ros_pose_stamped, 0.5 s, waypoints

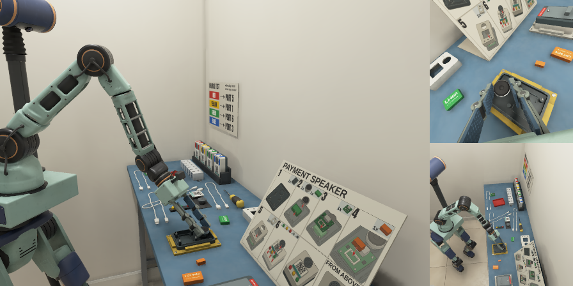R 575 170 868, 70 -7 -71, -11 -99 0, 38. Base. Camera 898 -672 1348, -30 93 -22, 95 31 0
pose: {position: {x: 0.5755, y: 0.1701, z: 0.8678}, orientation: {x: 0.925, y: -0.052, z: 0.377, w: 0.019}}
gripper: {position: 0.0379}
base: {forward: 0.0000, left: 0.0000, turn_left: 0.000}

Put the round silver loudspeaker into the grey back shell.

pose: {position: {x: 0.5755, y: 0.1701, z: 0.8678}, orientation: {x: 0.925, y: -0.051, z: 0.376, w: 0.018}}
gripper: {position: 0.0501}
